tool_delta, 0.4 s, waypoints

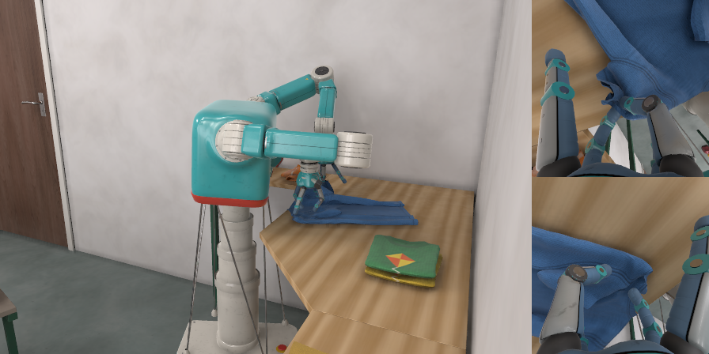R 145 510 1392, 1 100 -1, -86 1 51, 35, tips 0 -24 123, 96 0 108, 0 24 123, -93 0 111. L 219 486 1607, 1 100 -1, -5 -1 -100, 0, tips 0 8 121, 84 0 118, 0 -6 119, -75 0 122. Base. Camera 564, 0 28 96, 100 0 0

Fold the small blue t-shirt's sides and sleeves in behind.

R504503517500500493501i500500501m500500500r497500498 L492489489500500503500t500478483i501500500m500527477r500500500 B500500500
